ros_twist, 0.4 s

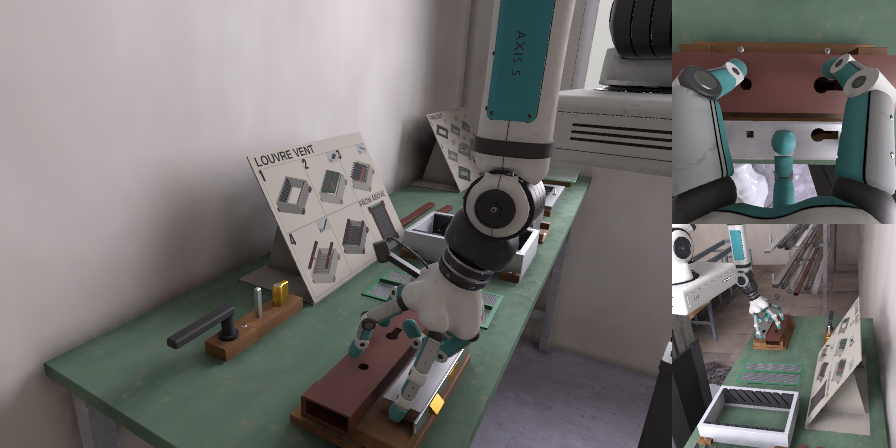R 207 359 57, 36 7 -93, -63 -72 -30, 105, tips 0 -73 147, 70 -23 147, 53 69 147, 12 -17 93, -82 -29 147. Base. Camera -66 808 423, 63 -70 -32, -74 -67 1

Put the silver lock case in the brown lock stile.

twist: {linear: {x: 0.013, y: 0.006, z: 0.003}, angular: {x: 0.00, y: 0.00, z: 0.00}}
gripper: {position: 0.090}
thumb: {thumb_x: 0.000, thumb_y: 0.000, thumb_z: 0.000}
index: {index_x: 0.000, index_y: 0.000, index_z: 0.000}
middle: {middle_x: 0.000, middle_y: 0.000, middle_z: 0.000}
ring: {ring_x: 0.000, ring_y: 0.000, ring_z: 0.000}
little: {little_x: 0.000, little_y: 0.000, little_z: 0.000}
cmd_vel: {linear: {x: 0.000, y: 0.000}, angular: {z: 0.000}}
